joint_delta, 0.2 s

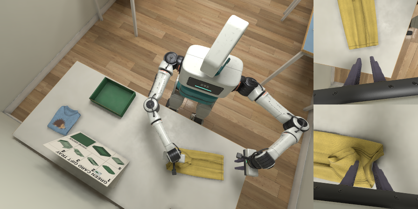R joints 80 5 -82 54 -96 86 37, 564 -5 16, -3 12 -99, 20 -97 -13, 45. L joints 103 61 -90 97 -84 98 -41, 474 341 162, 5 1 -100, -98 -20 -5, 28. Torso joints 281. Base. Camera 679 -119 1196, -35 -11 -93, -36 93 3

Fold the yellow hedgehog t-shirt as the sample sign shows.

R499501500499500499498493 L500499500499500500500500 B500500500
